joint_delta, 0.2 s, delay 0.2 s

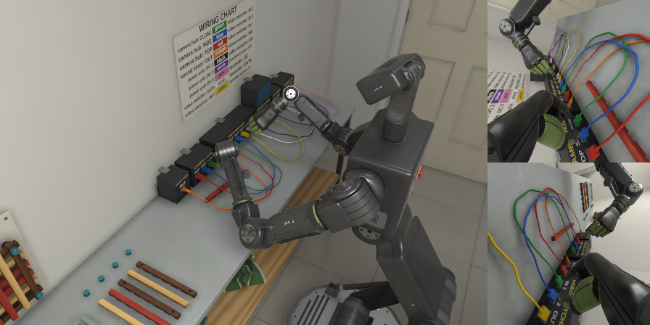R joints 36 22 -2 88 59 -85 -96, 601 -239 948, 65 0 -76, -3 100 -3, 15, tips 15 26 124, 16 68 125, 6 43 74, -10 40 66, -21 39 60. L joints 49 14 -39 87 52 -67 -65, 600 11 950, 61 -2 -79, 6 100 1, 15, tips 15 -25 124, 15 -68 126, 6 -43 74, -10 -40 66, -21 -39 60. Torso joints 431. Base. Camera -106 1000 1911, 41 -67 -62, -86 -51 -1

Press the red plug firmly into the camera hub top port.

R500500500501500500500501t500500500i500500500m500500500r500500500l500500500 L494506505485499525481499t500501500i499501499m500500500r500500500l500500500 B500500500
